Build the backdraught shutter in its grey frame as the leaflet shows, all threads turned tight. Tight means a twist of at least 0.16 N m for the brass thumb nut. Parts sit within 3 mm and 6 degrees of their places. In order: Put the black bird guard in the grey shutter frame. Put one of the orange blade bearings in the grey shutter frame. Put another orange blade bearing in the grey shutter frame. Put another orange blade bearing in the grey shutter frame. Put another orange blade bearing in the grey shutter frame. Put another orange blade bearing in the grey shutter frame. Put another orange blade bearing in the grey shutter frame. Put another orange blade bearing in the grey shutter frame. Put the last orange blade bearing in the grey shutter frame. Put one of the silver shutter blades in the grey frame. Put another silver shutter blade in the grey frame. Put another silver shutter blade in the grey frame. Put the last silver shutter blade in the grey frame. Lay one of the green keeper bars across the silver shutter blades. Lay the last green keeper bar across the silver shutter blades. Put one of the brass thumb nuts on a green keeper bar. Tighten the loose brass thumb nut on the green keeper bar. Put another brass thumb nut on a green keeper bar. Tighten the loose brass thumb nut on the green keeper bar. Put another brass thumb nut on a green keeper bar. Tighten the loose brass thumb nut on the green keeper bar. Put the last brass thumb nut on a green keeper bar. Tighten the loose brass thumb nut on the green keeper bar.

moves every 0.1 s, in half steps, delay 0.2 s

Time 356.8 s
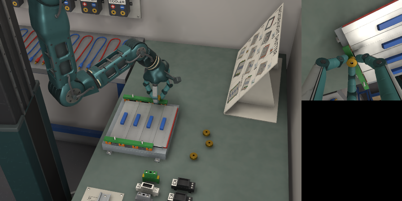C541 R496736524500600500407500462019t500482652i516509652m486508651e427686478

R501496498500504500500t500532478i460477463m535480468
R501496498500510500500
R501496498500520500500m535480469
R501496498500528500500t500530480i462478467m533481472
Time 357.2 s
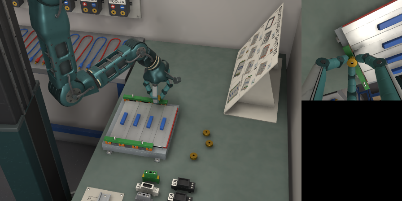C541 R496737524500600500407500463019t500482651i516510652m486508651e427686478

R501496498501534498500t500526483i466480472m530483476
R500496500501536498500t500524485i469482476m528484479
R500496500500538500500t500527483i466480472m531482475
R500496500502538501500t500530480i463478467m535480470
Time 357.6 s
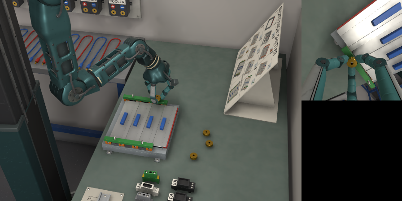C541 R496737524500600500402500482018t500483651i516509652m486508651e428686478

R500496500500538500500t500531479i462477465m536479468
R500496500500538500500
R500496500500538500500i462477465
R498496499500538500500
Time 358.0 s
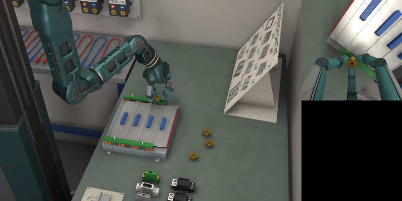C541 R496737524500600500400500509018t500483651i516509651m486508651e430686480

R498496499500540500500
R498496499500540500500
R499496497500540500500
R497496495499540502500i460476464m533482471
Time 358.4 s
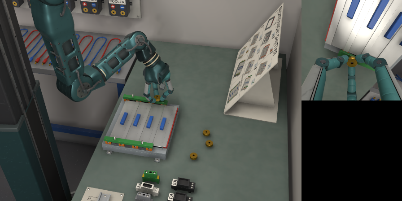C541 R496736524500600501406500535018t500483651i517510652m486508650e433685483

R496496494499540502500
R496496494500540500500i459475463m532483472
R497496497500538500500i460476463m534481471
R496498499500538500500i461476463m535481470
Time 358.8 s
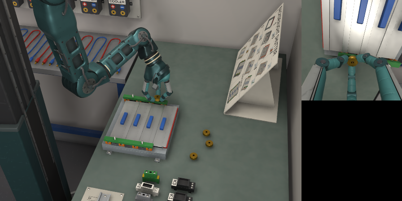C541 R496736524500600500420500560018t500483651i517510652m487508650e436685487

R498498499500534500500i461476464m536481469
R496498499499526502500i461476464m535481469
R495498496499516502500i461476464m534482471
Rt501531479i460476464m533482472
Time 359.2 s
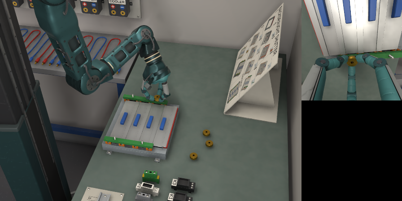C541 R496736524501600501438500578018t500483651i517510652m487507650e439684490

Rt501531479i460475463m533483472
Rt501531479i460475463m533483472
Rt501531479i460475463m533483472
R495498496499506502500t501531479i460475463m533483472
R494498498499514502500t501531479i460475463m533483472
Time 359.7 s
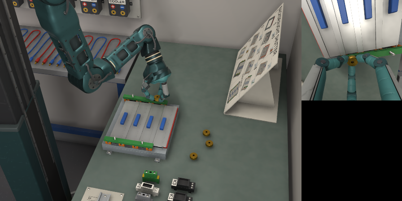C541 R497736524501600500443500582018t500483651i517510652m488507650e440684491

R492498498500518500500t501531479i460475463m533483472
R493498496500518500500t501531479i460475463m533484473
R492498498499516502500t501531480i460474463m532484474
R492498498t501531480i460474463m532484474
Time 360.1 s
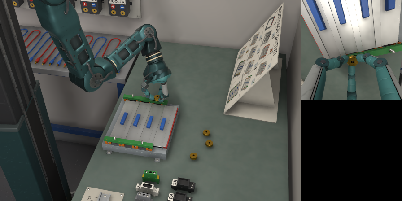C541 R497736524501600500449500586018t500483651i518510652m488507650e441684492

Rt501531479i460474461m533484473
Rt501531479i459474461m533484473
Rt501531479i460474461m534483472
Rt501517491i477485484m519490488
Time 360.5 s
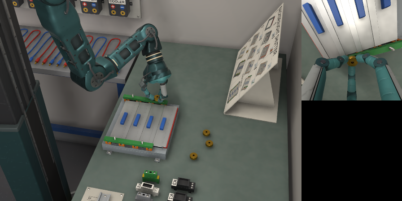C541 R496736524500600500454500589018t500483651i517510652m487508650e442684492

Rt500500501i500500501m501500500
Rt500499500i501501500m499500500
Rt500499500i502501500
Rt500499499i502501499m500500499
Rt500498499i502501500m499500499
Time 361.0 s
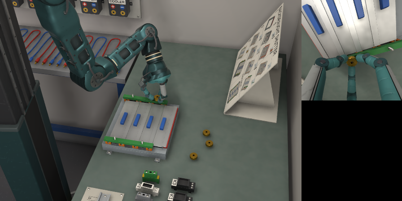C541 R496736524500600500455500589023t500480652i518510652m484509651e442684492

Rt500491499i507504500m492505500
Rt500489500m490506501
Rt500493501
Rm496503501
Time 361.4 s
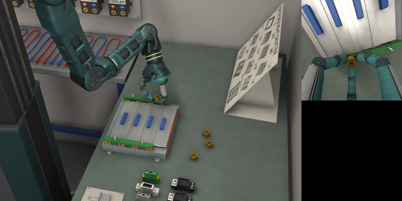C541 R496736524500600500455500589032t500475651i522512652m480511651e442684492

Ri501501501
Rm500500501
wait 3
R500500500500492500500
R500500500500482500500
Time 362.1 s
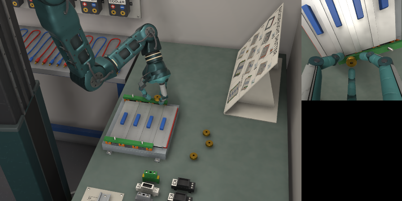C541 R496736524500600500455500589043t500470652i526515653m474515653e442684492

R500500500500472500500
R500500500500466500500
R498500499500464500500
R498500499500464500500
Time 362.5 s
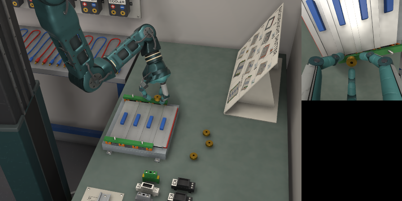C541 R496736524500600500444500583043t500470652i526515653m474515653e441684491

R501500498501472498500
R501500498501482498500
R500500500500490500500
R500500500
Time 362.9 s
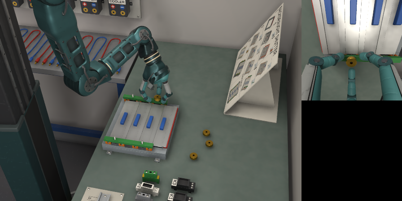C541 R496736524500600500425500567043t500470652i526515653m474515653e437685488

hold
hold
Rt500505501i495497500m505497500
Rt500510501i490494500m510494500
Rt500511500i489494500m511494500
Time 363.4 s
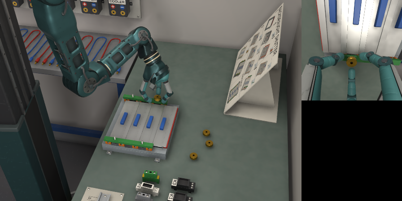C541 R496736524500600500422500563043t500470652i526515653m474515653e437685487

Rt500512500i489494500m511494500
Rt500511495i487492493m513493493
Rt500524486i471483478m529484479
Rt500535474i459476459m541477460
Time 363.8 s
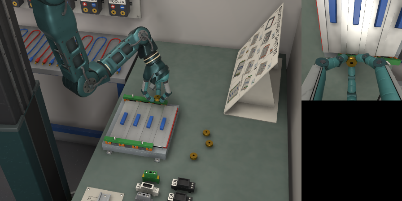C541 R496736524500600500422500563022t500480653i517510654m483510653e437685487

Rt500536474i459476459m541476459
Ri459476459m541476459
hold
hold
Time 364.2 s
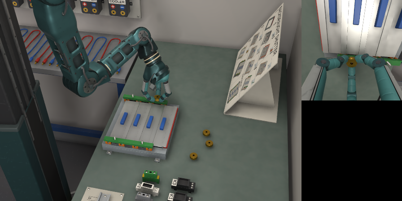C541 R496736524500600500422500563018t500483651i515509652m485509652e437685487

hold
R500496500500506500500
R500496500500514500500
R500498500500522500500
R499498502500532500500
R500496500500538500500
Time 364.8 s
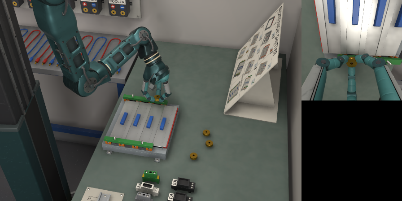C541 R496736524500600500425500566018t500483651i515509652m485509652e437685488

R500496500500540500500
R497498501500536500500
R499498502500526500500
R499498502500516500500
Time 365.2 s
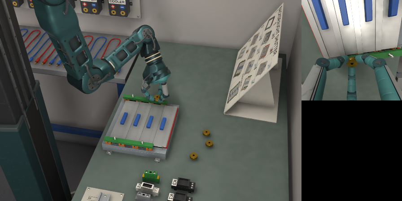C541 R496736524500600500444500583018t500483651i515509652m485509652e440684491

hold
hold
Rt500528482i465480471m534481472
Rt500510495i486492493m513492493
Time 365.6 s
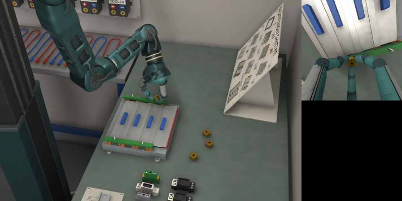C541 R496736524500600500454500589018t500483651i515509652m485509652e442684492

Rt500499500i500500501m500500501
R498498499t500499500i501500500m499500500
Rt500499500i501501500m499501500
R500500500t500499499i501501499m499501499
R500500500t500495499i505503499m495503499
Rt500490500i510506499m491505500
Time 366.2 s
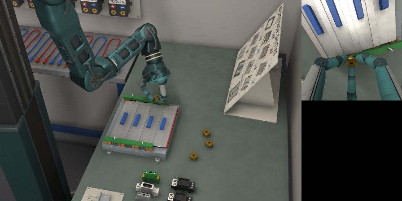C541 R496736524500600500455500589024t500480652i517510653m483510652e442684492

Ri508505500
Rt500495501m495503501
Ri501501501
hold
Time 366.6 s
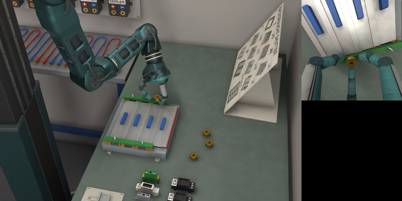C541 R496736524500600500455500589042t500470652i525515652m475514652e442684492

R500498500
R500484500500498500500
R501468498500496500500
R506468494500486500500
R518476485500476500500
R543486465500480500500
